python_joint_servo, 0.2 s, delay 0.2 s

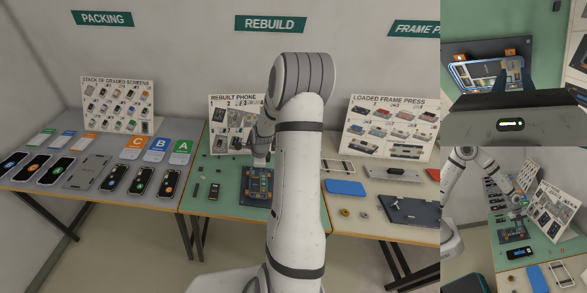R joints 11 36 115 -9 24 102, 551 -109 52, 9 -8 -99, 96 -26 11, 30. Torso joints 503. Base. Camera 5 138 739, 72 -11 -69, -14 -99 0
arm.servo_j([0.192, 0.620, 2.002, -0.149, 0.419, 1.783])
arm.gripper.move(0.030)
torso.move(0.503)
base.move(0.000, 0.000, 0.000)

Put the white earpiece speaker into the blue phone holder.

arm.servo_j([0.112, 0.625, 1.977, -0.192, 0.483, 1.945])
arm.gripper.move(0.021)
